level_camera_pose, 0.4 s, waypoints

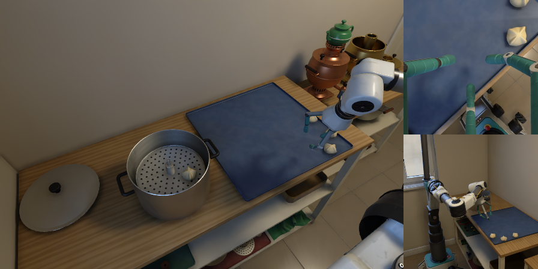R 382 665 604, -5 93 36, 63 31 -71, 54, tips 0 -34 199, 29 17 199, -29 17 199. Base. Camera 799, -3 72 69, 100 4 0
R595666401495593536563531429054t500500500i500500500m500500500 B500500500

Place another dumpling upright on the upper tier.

R623678409507594534546528416054i499500500m501500500
